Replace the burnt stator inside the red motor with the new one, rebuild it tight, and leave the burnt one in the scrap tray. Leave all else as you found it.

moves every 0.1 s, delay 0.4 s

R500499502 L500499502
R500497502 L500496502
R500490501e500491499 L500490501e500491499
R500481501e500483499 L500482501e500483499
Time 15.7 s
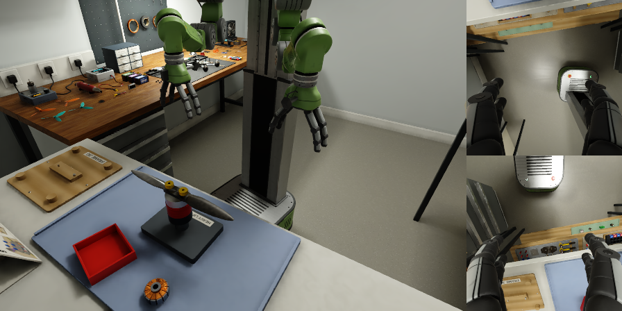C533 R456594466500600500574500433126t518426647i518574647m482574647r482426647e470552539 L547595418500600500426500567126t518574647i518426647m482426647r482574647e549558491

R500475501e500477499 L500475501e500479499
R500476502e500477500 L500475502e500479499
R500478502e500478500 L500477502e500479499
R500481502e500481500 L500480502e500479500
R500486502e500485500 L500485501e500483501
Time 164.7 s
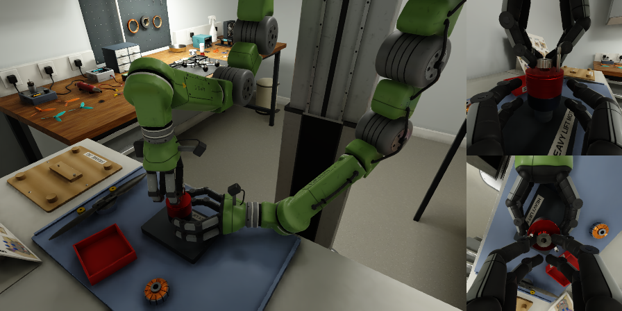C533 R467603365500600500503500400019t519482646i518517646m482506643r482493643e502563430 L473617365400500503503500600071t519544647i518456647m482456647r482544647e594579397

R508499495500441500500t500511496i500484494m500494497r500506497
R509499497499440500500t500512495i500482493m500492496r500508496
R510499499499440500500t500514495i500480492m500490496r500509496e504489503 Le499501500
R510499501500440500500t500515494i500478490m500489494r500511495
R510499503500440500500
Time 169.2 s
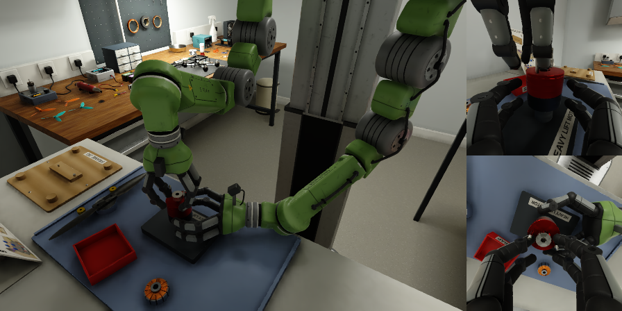C533 R471603361500600501597500476027t518478647i518522647m482521646r482478646e503562427 L473617365400500503503500600071t519544647i518456647m482456647r482544647e594580397

R499499509500560500500i500499500e501500505
R501500509500559500500e502498507 Le499500499
R502500509500557500500e503499507
R503499508500547500500e503501505
R503499506500534500500i500498500e503500504
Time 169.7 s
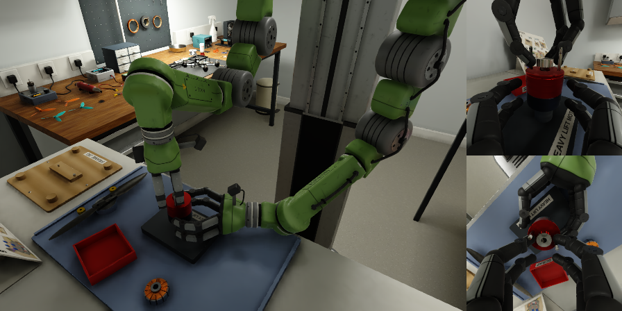C533 R467602365500600500522500403027t518478647i518522646m482521646r482478646e502563429 L473617365400500503503500600071t519544647i518456647m482456647r482544647e594579397

R502500503500519500500i500498500e502498503 Le499500499
hold
hold
hold
R501499501500499500500t500503500i500496500m500498500r500502500
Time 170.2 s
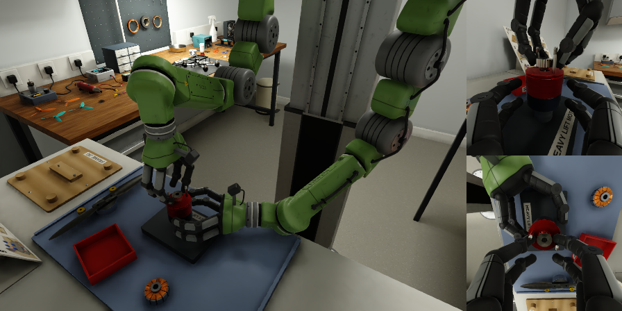C533 R468602368501600500443500418027t518479647i518522647m482521646r482478646e503563432 L473617365400500503503500600071t519544647i518456647m482456647r482544647e594579397

R501499500500498500500t500505500i500494500m500495500r500504500
R501499500500497500500
R501499500500497500500t500505500i500495499m500495500r500504500
R500500500500495500500t500500499i500499499r500504500
R500500499500491501500t500504498i500492497m500496498r500504499
R500499498500479501500t500511496i500484494m500488495r500511496
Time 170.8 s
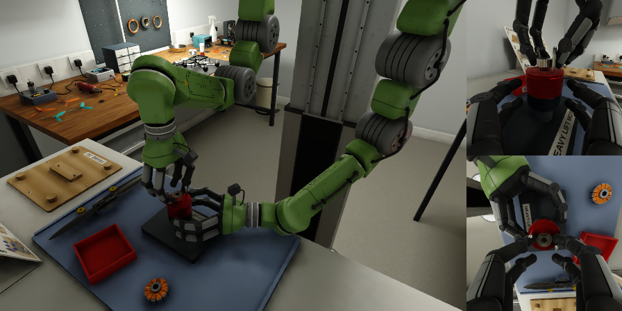C533 R468602368501600500442501419023t518480647i518520647m482520646r482480646e503563432 L473617365400500503503500600071t519544647i518456647m482456647r482544647e594579397

R499499496500466500500t500516494i500478491m500482492r500517492
R499499494500455500500t500510497i500485495m500492497r500507497
R500499492500447500500t500508497i500487496m500500501r500501500
R502499492500443500500t500510497i500485495m500499500r500502500
R504499492499442500500t500512495i500482493m500496498r500505498
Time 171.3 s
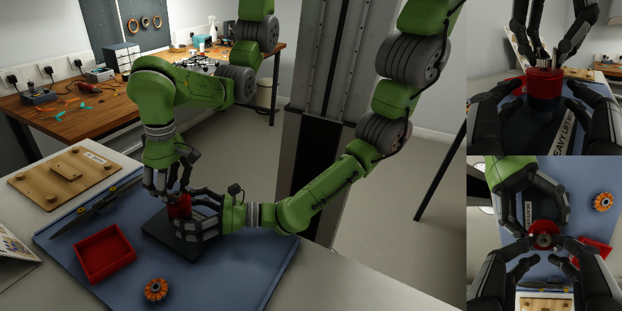C533 R467603367500600500458500409020t518482646i518518647m482512645r482487645e503562432 L473617365400500503503500600071t519544647i518456647m482456647r482544647e594579397

R506499493499442500500t500514495i500480492m500493496r500507497
R507499495500442500500t500515494i500478491m500491496r500509496e502488498 Le499501500
R508499496500443500500t500517493i500476490m500489495r500510495e502488500
R509499497500443500500i500476489m500490495e503490501 Le500501500
R510499500500442500500
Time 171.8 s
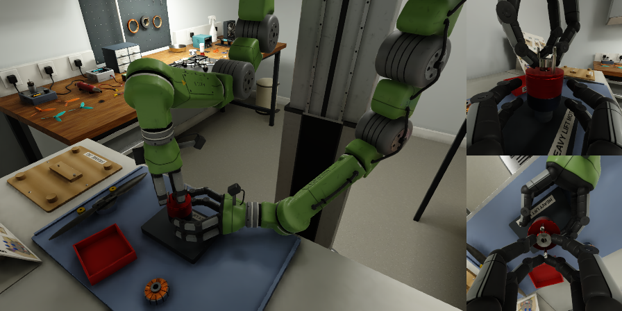C533 R467602364500600501541501409019t518482647i518518647m482506643r482492643e503558430 L473617365400500503503500600071t519544647i518456647m482456647r482544647e594579397

R510499502500442500500
R509499503500443500500
R509499505500443500500
R508499507500442500500
R506499508500442500500t500514494i500480492m500493497r500507497
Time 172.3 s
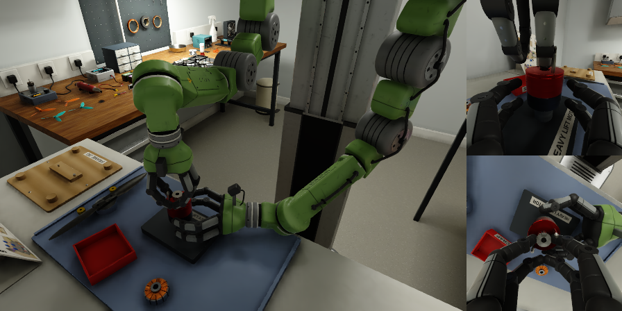C533 R472602361500600500600500504018t519483647i518517647m482505642r482493643e504552430 L473618365400500503503500600071t519544647i518456647m482456647r482544647e594580397

R504499509500442500500t500516493i500478490m500491495r500509495
R503499509500442500500t499511496i500484494m500498499r500502499e503498507
R501499509500442500500e502502506
R499499509500442500500t499508497i501488496m500501500r500499500e501503505
R497499508500442500500i501489496m500502500r500499500e500501504
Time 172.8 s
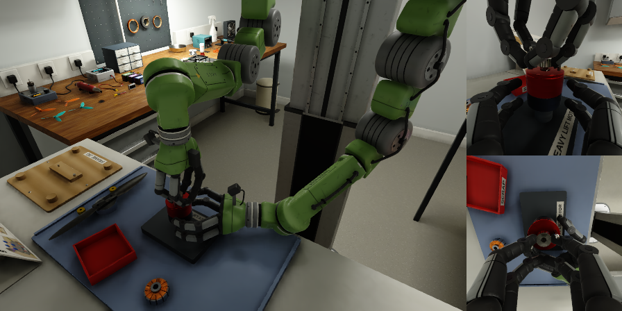C533 R475602364500600500545500589018t519483647i518517647m482505642r482493643e507549434 L473617365400500503503500600071t519544647i518456647m482456647r482544647e594580397

R496499508500442500500i501488496e500500503
R495499506500445500500i501488496e499501501
R494499504500452500500i501488496e498500500
R497498503500470500500e499498499
hold
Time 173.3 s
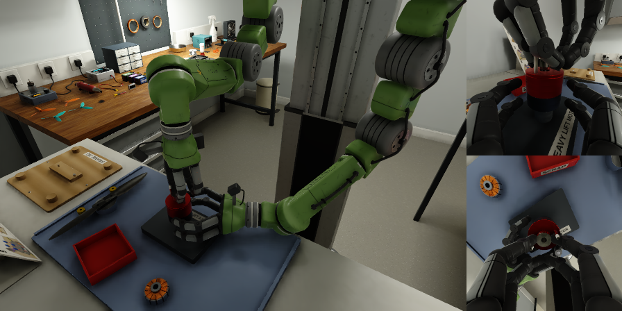C533 R475602368500600499443500582019t518482647i518518647m482506643r482492643e508549438 L473617365400500503503500600071t519544647i518456647m482456647r482544647e594580397

R501497501
R501495501t500510497i501486495m500497500r500502500
R501494501t500511496i501483494m500495499r500504499
R501495501t500513495i501481492m500493497r500506497
R501496500t500514494i501479491m500492496r500508496
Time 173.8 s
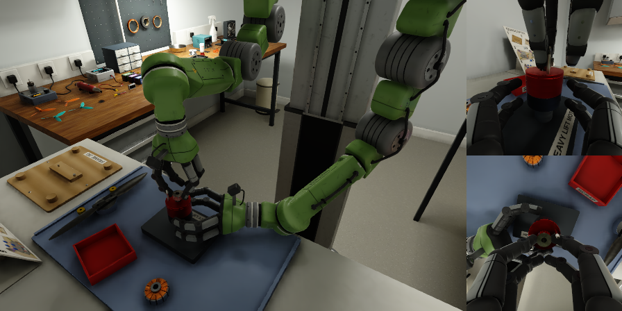C533 R473602370500600500404501528019t518482647i518518647m482507643r482492643e507548438 L473617365400500503503500600071t519544647i518456647m482456647r482544647e594580397

Rt500516493i501477490m500491495r500510495
Rt500517493i501476489m500490495r500510495
Ri501476489
R500498501t500516493i501476489 Lt500498500i500503500m500503500r500497500
R500493501e499500499 L500498501t500496500i500506500m500506500r500494500
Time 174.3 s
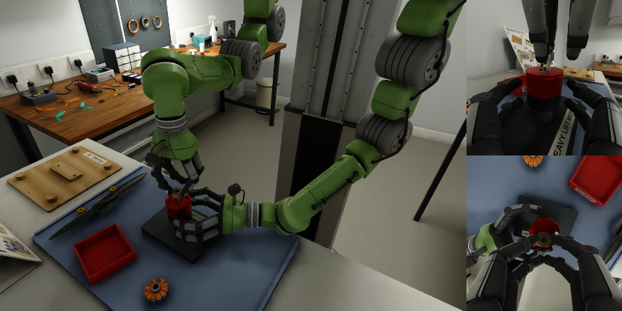C533 R473600370500600500404501528019t518483647i518517647m482505642r482493642e507547438 L473617365400500503503500600071t519544647i518456647m482456647r482544647e594580397

R501487501e499501498 L500496500t500485498i500522497m500522497r500478497
R501484500e499499497 L500495500t500499500i500502500m500502500r500498500
R501484499 L501496501t500502500
R502485494500504500500 L500495501t500505500i500493500m500494500r500506500
R505488486500509500500 L500496501t500502500i500496500m500497500r500503500
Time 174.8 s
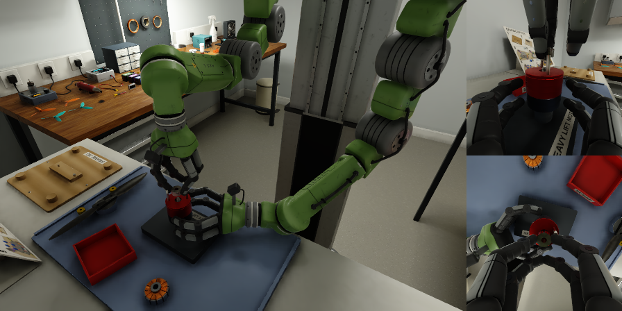C533 R473598370500600500404501528018t519483646i518517647m482505642r482493642e507547438 L473617365400500503503500600065t519541647i518460647m482460647r482540647e594580397

R507496471500518500500t500514494i501479492m500494497r500507497 Li500499500
R509505458500526500500t500509496i501486495m500500501r500500501
R509513451500530500500t500508497i501488496m500501501r500499501 Lt500499500
R510519450500531500500t500510496i501485494m500498499r500502499 L501499500
R510524452499530501500t500512495i501483493m500495497r500505497
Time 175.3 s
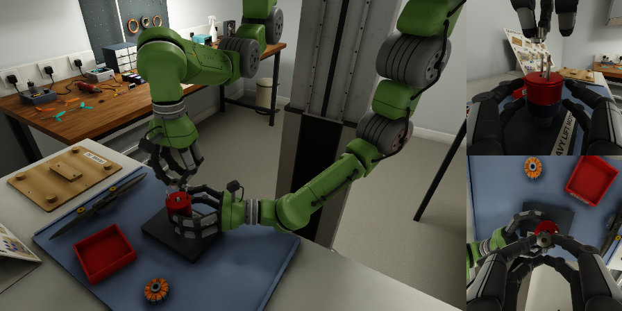C533 R474591365500600499407500537018t518483646i518517647m482505642r482493642e506545435 L473615365400500503503500600065t519541647i518460646m482460646r482540646e595580398

R510527455499529501500t500514494i501480492m500493496r500507496
R510531458498528500500t500515494i501478491m500491496r500509496
R508535461498525500500t500517493i501476489m500490495r500510495
R507540467498521501500i501476489
R506542474498517501500i501476489
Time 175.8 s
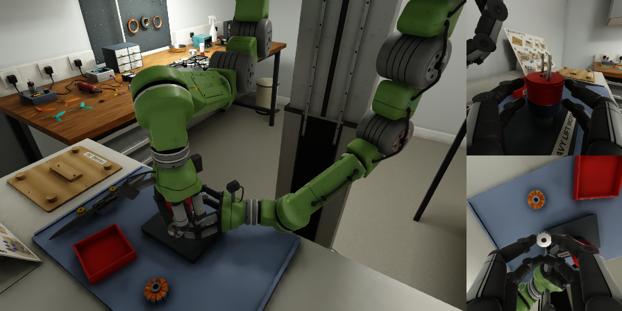C533 R479601339500600501440499580019t518483646i518517647m482505642r482493643e502549414 L473615365400500503503500600064t519540647i518460646m482460646r482540646e595580398

R503537485498510500500t500516493i501476489
R502529494498505500500i501476489
R501520500i501476489
R501512502i501476489
R500505502i501476489
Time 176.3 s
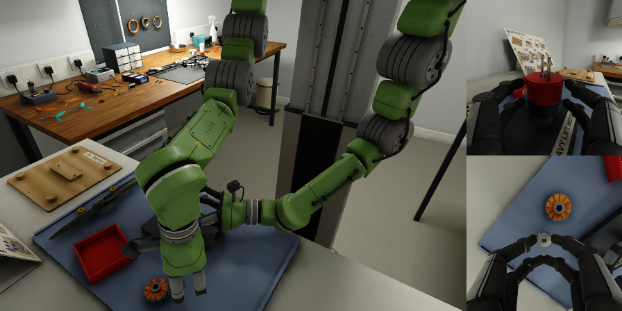C533 R483621321500600501475499597018t518483646i518517647m482505642r482493642e501549397 L473615365400500503503500600064t519540647i518460646m482460646r482540646e595580398

Rt500512496i502483494m500497499r500503499
Rt500507497i502489496m500502501r500498501
Ri502489496
Rt500508497i502489496
Ri502489496
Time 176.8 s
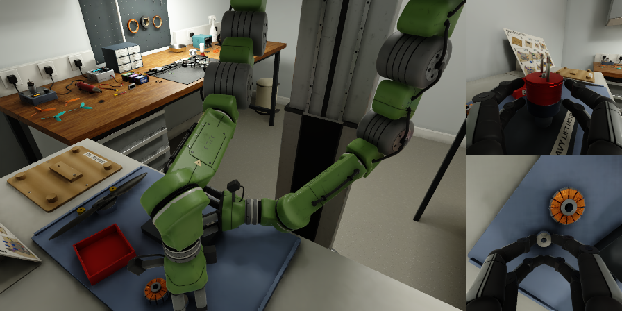C533 R483629321500600500478500598018t518483646i518517647m482505642r482493642e501550394 L473615365400500503503500600064t519540647i518460646m482460646r482540646e595580398

Ri502489496
R500499501i502489496
Ri502489496
Ri502489496
Ri502489496
Ri502489496
Rt500504499i501494498 Lt500495500i500505500m500505500r500495500
R500499501500502500500t500499500i500499500
R500499501500503500500i500501500m500501500r500499500 Lt500495500i500505500m500505500r500495500
R501498501500503500500t500499500i500502500m500502500r500498500 Lt500495500i500505500m500505500r500495500
R501495501t500498500i500502500m500503500r500497500 Lt499500500i500500501m500501500r500495500
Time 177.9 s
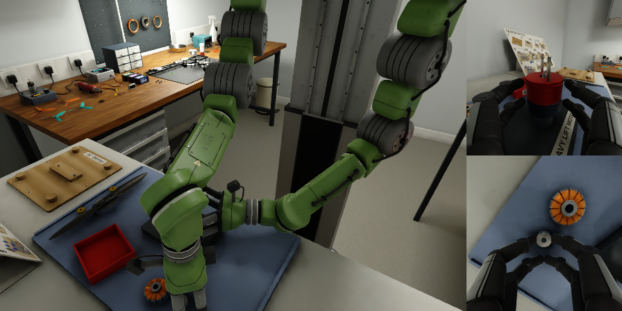C533 R483629320500600500478500597019t518482646i518518647m482507643r482491643e501550394 L473615365400500503503500600064t519540647i518460646m482460646r482540646e595580398

R501490501i500503499m500504500r500496500 Lt500492498i500512498m500512498r500488498
R500482502t500493500i500507500m500513502r500489502 Lt500475492i500536488m500535488r500466488
R499474503500501500500t500495500i500506500m500514503r500488503 Lt500460484i500554473m500553474r500448474
R496466508500503500500m500513503r500489503 Lt500457480i500557468m500557468r500444468
R492459514500505500500 Lt500458481
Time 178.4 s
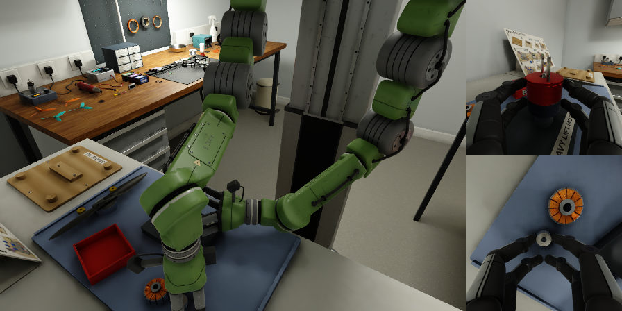C533 R483628320500600500481500598024t518480647i518520647m482508643r482490643e501550394 L473615365400500503503500600055t519535647i518464647m482464647r482535647e595580398

R488458522501507500500m500504501r500496501 Lr500445470
R484462529501510500500 Lt500459481m500556469
R480468535501512500500
R477473538501513500500m500501500
R476478540501515500500
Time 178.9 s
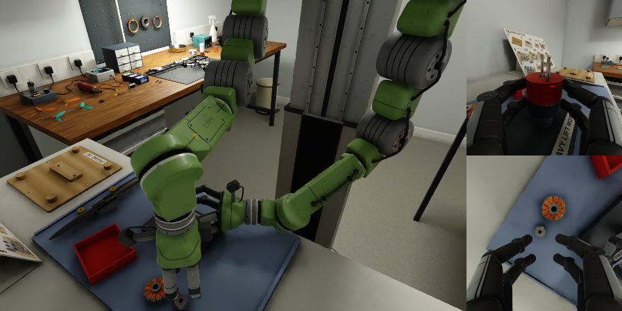C533 R481613323500600499486501599036t518474647i518526647m482524646r482476646e501550399 L473615365400500503503500600050t519533646i518467646m482466646r482533645e595580398

R475483542501515500500
R474487544501515500500
R474490544502516500500
R474493545502517499500
R473497545501516500500
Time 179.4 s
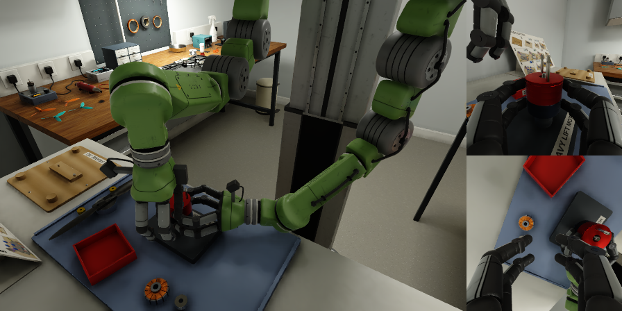C533 R470597341499600499508501600036t518474647i518526647m482525647r482475647e498551412 L473615365400500503503500600050t519532646i518466646m482466646r482533645e595580398

R474501543501515500500
R476504541501515500500
R481507533501512500500
R488510522501508500500
R494508512
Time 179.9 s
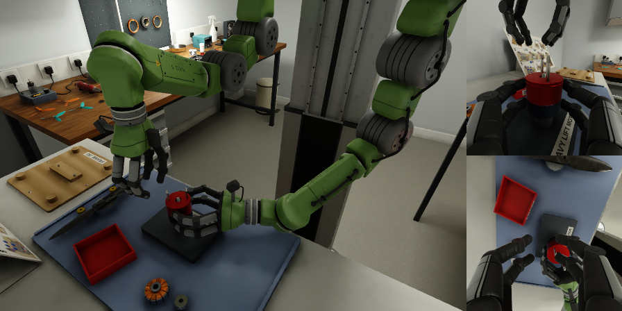C533 R455592364500600499536501593036t518474647i518526647m482526647r482475647e496551426 L473615365400500503503500600050t519532646i518466646m482466646r482533645e595580398

R499504505
hold
hold
hold
hold
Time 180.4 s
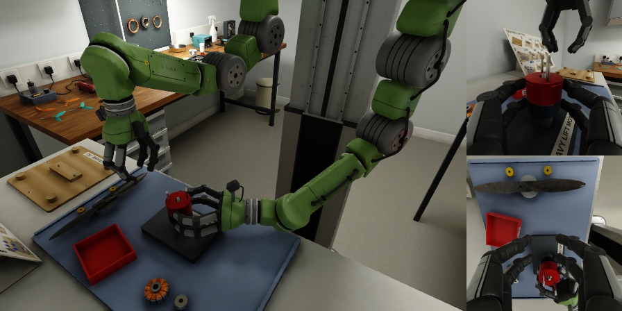C533 R445596379500600499553500585036t518474647i518526647m482526647r482475647e496554433 L473615365400500503503500600050t519532646i518466646m482466646r482533645e595580398

R501499500
L502500500
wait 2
R502499500
L502497500
L502491500
L502485500
L502479500
L502478500
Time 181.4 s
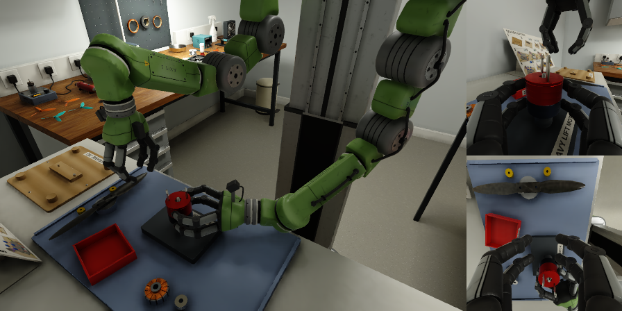C533 R445596379500600500553500585036t518474647i518526647m482526647r482475647e496554433 L473615365400500503503500600050t519532646i518466646m482466646r482533645e595580398

L502477500
L501479500
L501479500
L501485500
L501491500
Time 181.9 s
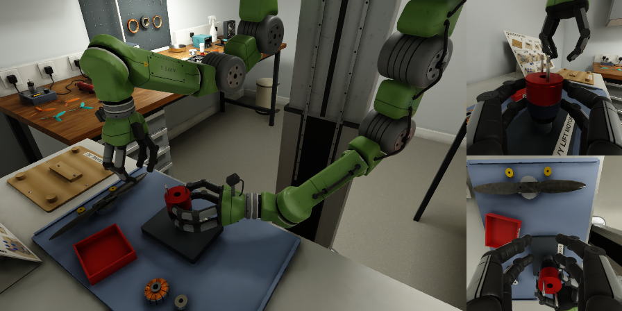C533 R445596378500600500553500585036t518474647i518526647m482526647r482475647e496554433 L473610365400501503503500600050t519532646i518466646m482466646r482533645e598580399

hold
hold
hold
Rt500498501i500502501m500503501r500497501
Rt500486503i500514503m500514503r500486503
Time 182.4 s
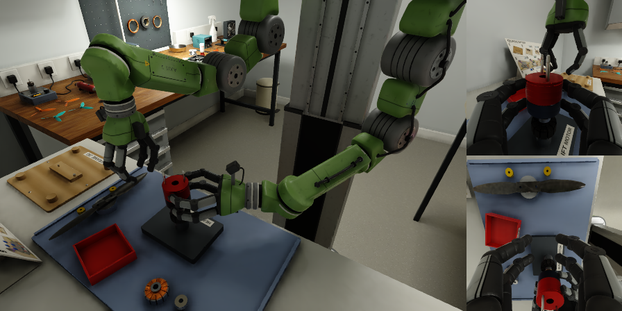C533 R446596379500600500553500585036t518474647i518526647m482526647r482475647e496554433 L473602365400500503503500600050t519532646i518466646m482466646r482533645e599580400

Rt500473503i500531503m500531503r500469503
Rt500461500i500541500m500541500r500459500
Rt500466497i500535497m500535497r500465497
Rr500479496
Ri500508497
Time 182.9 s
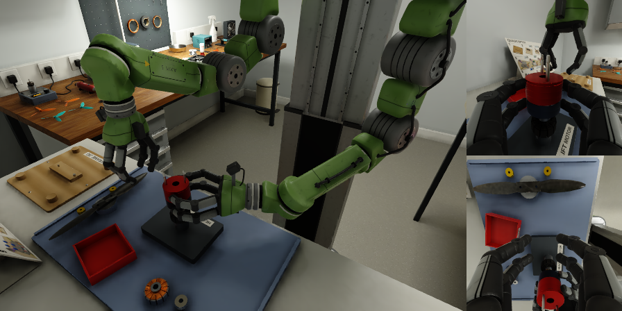C533 R445596378500600500553500585043t518470648i518529648m482530648r482471648e496554433 L473603365400500503503500600050t519532646i518466646m482466646r482533645e599580400

Rt500497499
hold
Rt500506500i500498500m500497500r500503500 L501496501
Rt500513500i500492500m500492500r500508500 L501489501
Rt500512500i500488500m500489500r500511500 L504482501500501500500
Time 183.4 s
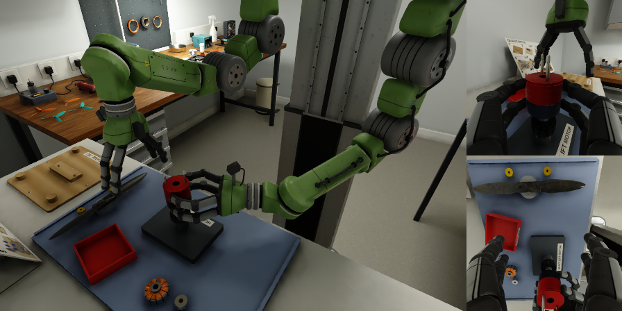C533 R446596379500600500553500585126t519427647i518573647m482573647r482427647e496554433 L473603365400500503503500600050t519532646i518466646m482466646r482533645e599580400

Rt500509499i500489499m500490499r500510499 L514482502500503500500
Rt500506499i500490499m500490499r500510499 L525488503500506500500
Rt500505500i500489500m500489500r500511500 L538497504500509500500
Rt500504500i500488500m500488500r500512500 L546505505500511501500
Rt500505500i500487499m500488500r500512500 L546516506500510501500
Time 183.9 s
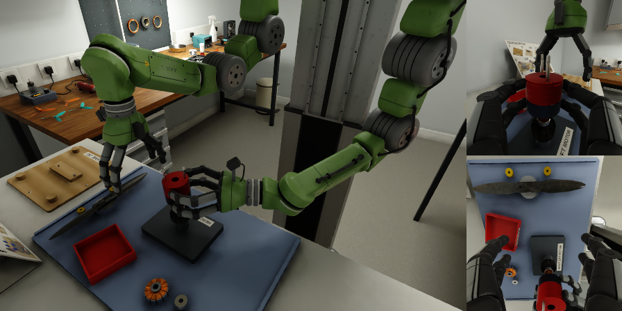C533 R445596378500600500553500585112t519437647i518566647m482566647r482434647e496554433 L473599365400500504504500600050t519532646i518466646m482466646r482533645e600580401

R502500500t500507500i500488495m500488496r500512496 L542526506500508501500
R505501498t500508500i500488489m500488490r500512490 L537531507500506501500
R509501496t500508500i500487486m500487485r500513485 L531530506500505501500
R511501495t500509496i500489489m500489488r500511488 L524524505500504500500
R512501495t500509492i500489494m500490493r500510493 L516515503
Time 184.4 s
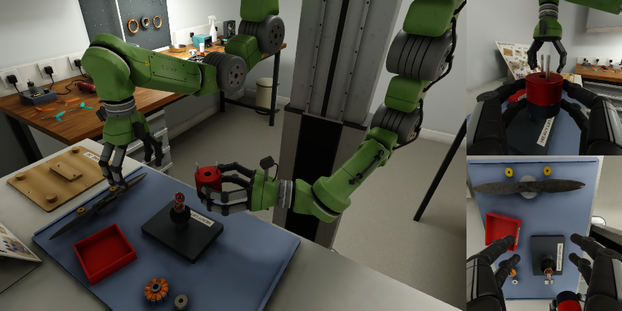C533 R446596379500600500553500585086t518446646i518548646m482549647r482451647e496554433 L493599368402501519519500598050t519532646i518466646m482466646r482533645e607579409

R512501495500501500500t500509489i500490498m500490498r500510498 L508507502500501500500
R511501495t500511488i500489499m500490499r500510499 L503502501
R511501495500500500500t500510492i500488500m500488500r500512500
R511501495t500508496i500495500m500495500r500505500
R511501495t500506499i500495500m500495500r500505500
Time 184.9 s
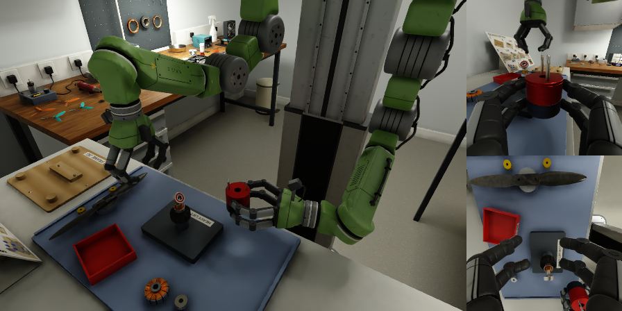C533 R450597376500600500553500585053t518460643i518529631m482530631r482470631e498555433 L507613371404500527527500596050t519532646i518466646m482466646r482533645e606578412

R512501495t500505500m500496500r500504500
R512501495t500507500
R511501495t500507500
R511501495t500507499
R511501495t500506499
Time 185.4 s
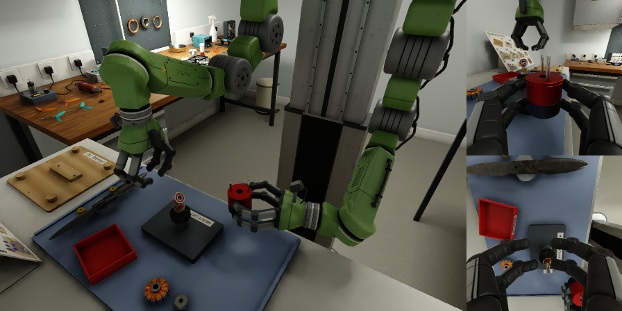C533 R455598373500600500553500585027t518474631i518516631m482518631r482482631e500556433 L508614371404500527527500596050t519532646i518466646m482466646r482533645e606578412

R511501495t500502499i500497499m500497499r500503499
R511501495t500505497i500491495m500491495r500509495
R512501495t500501500i500498499m500498499r500502499
R512501495t500501501i500503501m500503501r500497501
R511501495
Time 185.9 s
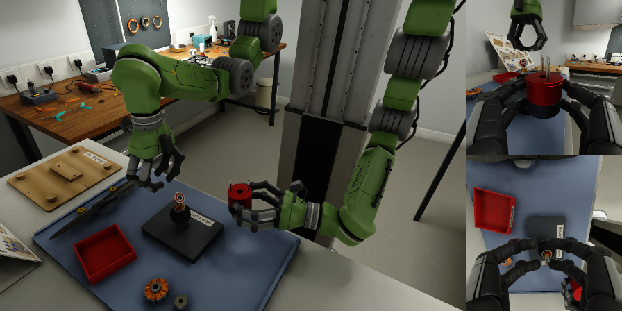C533 R461599370500600500553500585014t518484631i518514631m482514631r482486631e502557432 L508614371404500527527500596050t519532646i518466646m482466646r482533645e606578412

R511501495
R511501495
R511501495
R511501495
R511501495
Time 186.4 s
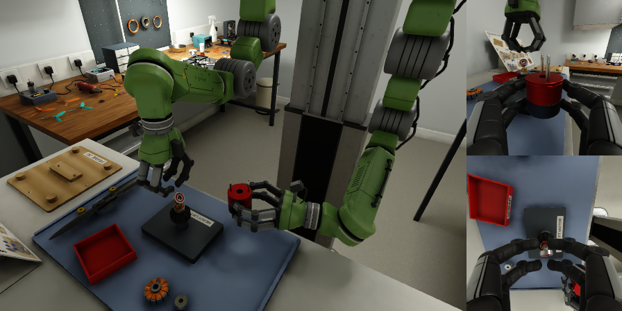C533 R467600367500600500553500585010t518486630i518513630m482513630r482487630e503558432 L508614371404500527527500596050t519532646i518466646m482466646r482533645e606578412

R510503496
R509505497
R506508498
R503509499
R501505500 Lt500460482i500556467m500556468r500446471
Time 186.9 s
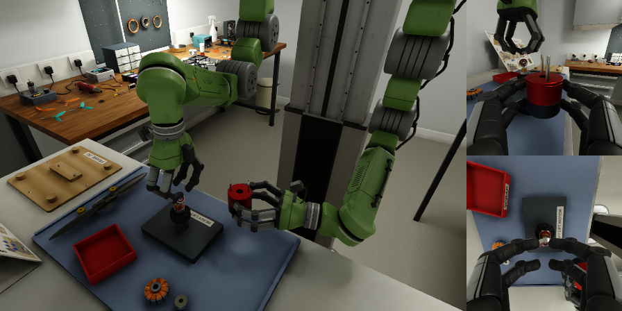C533 R473600364500600500553500585012t518486631i518514630m482514630r482486631e505559431 L508614371404500527527500596050t519532646i518466646m482466646r482533645e606578412

hold
hold
hold
hold
hold
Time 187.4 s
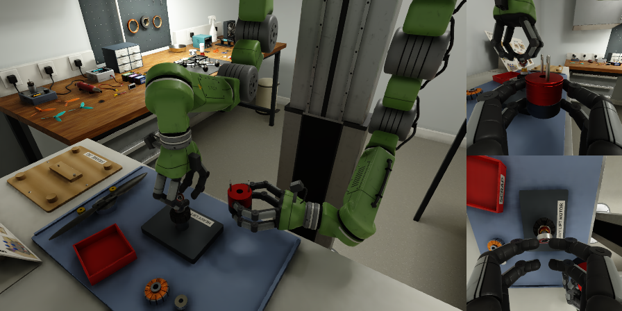C533 R476604363500600500553500585012t518486631i518514630m482514630r482486631e505561431 L508614371404500527527500596050t519532646i518466646m482466646r482533645e606578412

R500500502
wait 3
R500499501t500493500i500506500m500506500r500494500
R500498501t500486500i500511500m500512500r500488500
Rt500488500
R501498501t500494500m500507500r500493500
Rt500499500
